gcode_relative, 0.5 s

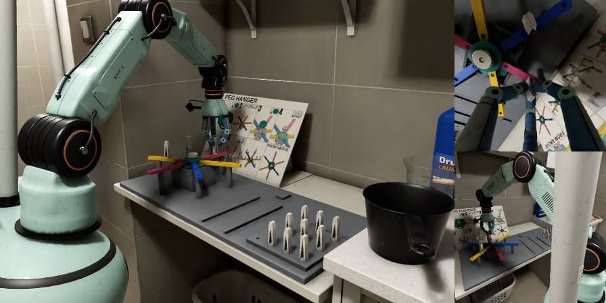R 536 184 145, -1 0 -100, 100 -4 -1, 13, tips 0 -12 146, 13 8 146, -13 8 146. Base. Camera -288 -783 479, 65 71 -28, 73 -68 -2

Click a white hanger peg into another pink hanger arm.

G91 G1 X-1.2 Y-5.1 Z27.1 A0.0 B0.0 C0.0 S52.3
M100 (thumb) 0.0 -20.8 1.0
M100 (index) 15.2 7.6 0.1
M100 (middle) -15.1 7.7 0.1
